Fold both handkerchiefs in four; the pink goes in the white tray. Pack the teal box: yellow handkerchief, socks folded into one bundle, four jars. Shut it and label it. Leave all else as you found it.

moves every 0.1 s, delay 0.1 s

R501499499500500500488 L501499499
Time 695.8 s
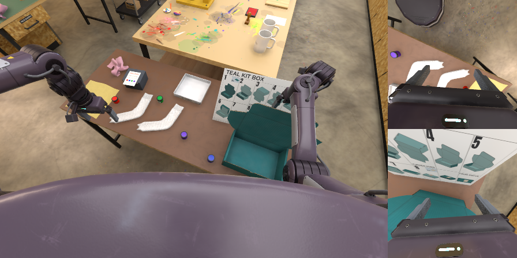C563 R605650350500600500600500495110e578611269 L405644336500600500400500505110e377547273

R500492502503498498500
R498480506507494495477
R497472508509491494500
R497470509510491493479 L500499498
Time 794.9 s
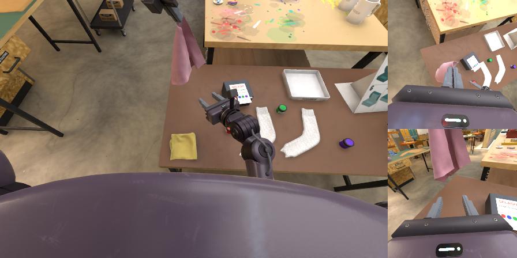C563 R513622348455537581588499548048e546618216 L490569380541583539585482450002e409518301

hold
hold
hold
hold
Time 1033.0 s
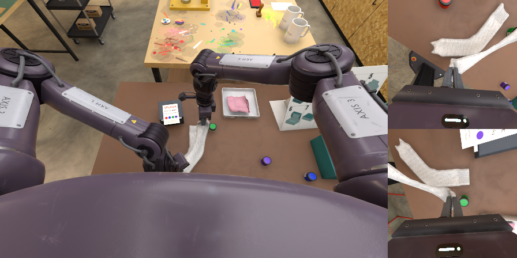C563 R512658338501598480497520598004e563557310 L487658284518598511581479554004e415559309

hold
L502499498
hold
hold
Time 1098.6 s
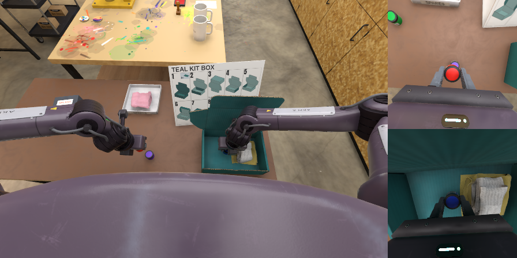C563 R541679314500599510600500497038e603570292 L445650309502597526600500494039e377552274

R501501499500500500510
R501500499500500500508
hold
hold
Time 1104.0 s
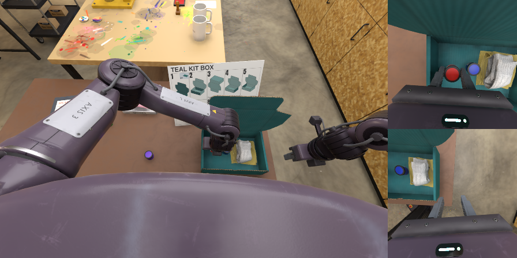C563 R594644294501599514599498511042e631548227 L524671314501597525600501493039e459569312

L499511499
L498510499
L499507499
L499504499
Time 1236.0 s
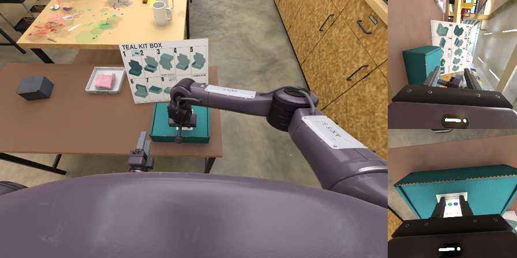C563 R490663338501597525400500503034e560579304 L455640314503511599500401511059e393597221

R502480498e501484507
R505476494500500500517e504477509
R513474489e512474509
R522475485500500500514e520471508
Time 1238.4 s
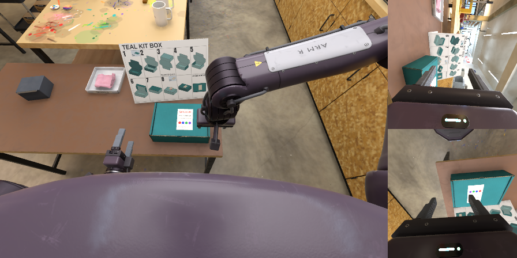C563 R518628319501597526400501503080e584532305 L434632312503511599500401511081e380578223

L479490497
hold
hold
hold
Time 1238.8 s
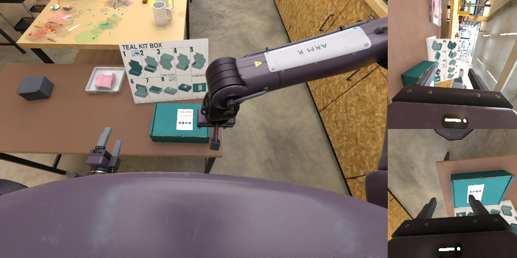C563 R518628319501597526400501503080e584532305 L428630312503511599500401511081e377572225

R501499498
hold
hold
hold
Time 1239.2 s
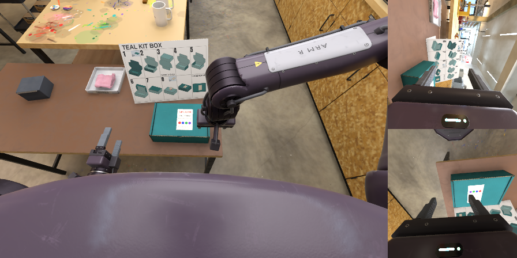C563 R518628319501597526400501503080e584532305 L428630312503510599500401510081e377572225

hold
hold
hold
hold
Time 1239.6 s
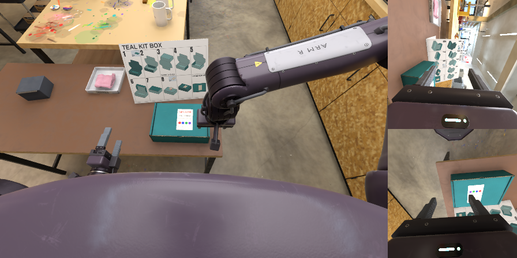C563 R518628319501597526400501503080e584532305 L428630312503510599500401510081e377572225

hold
hold
hold
hold
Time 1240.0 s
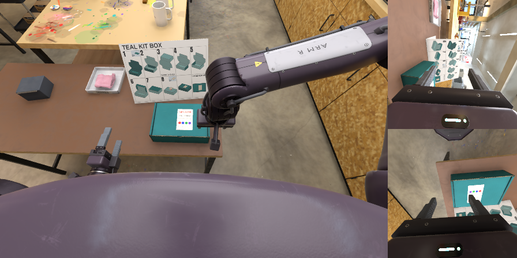C563 R518628319501597526400501503080e584532305 L428630312503510599500401510081e377572225

done
